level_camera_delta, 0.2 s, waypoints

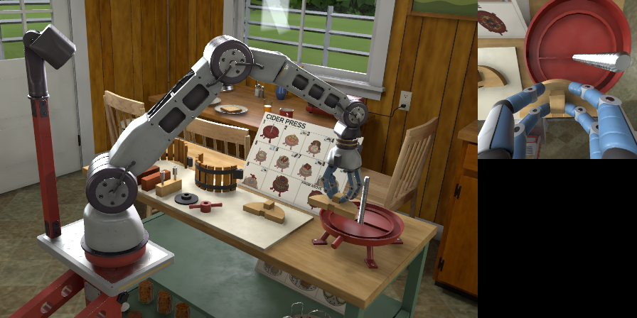R 324 589 1279, 1 100 0, 77 -1 -64, 36, tips 18 -26 147, 18 26 146, -18 17 146, -18 -17 146. Base. Camera 759, 2 36 93, 100 -4 0

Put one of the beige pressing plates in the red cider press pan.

R481501564500499500501t500500500i500500500m500484493r500516493 B500500500
